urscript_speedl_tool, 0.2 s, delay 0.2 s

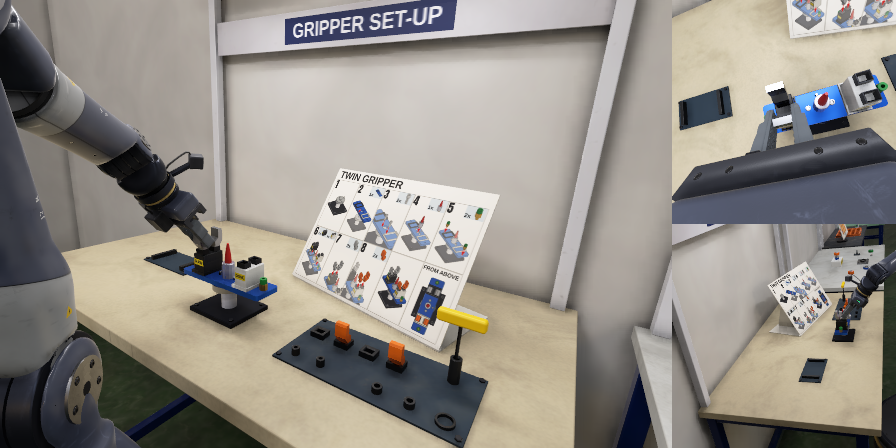R -255 230 699, 34 78 52, 84 0 -54, 22. Base. Camera 373, 1 26 97, 100 -5 0

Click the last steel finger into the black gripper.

speedl(in_tool([-0.006, 0.000, 0.007, 0.00, 0.00, 0.00]), a=5)
rq_move(255)
set_base([0.000, 0.000, 0.00])
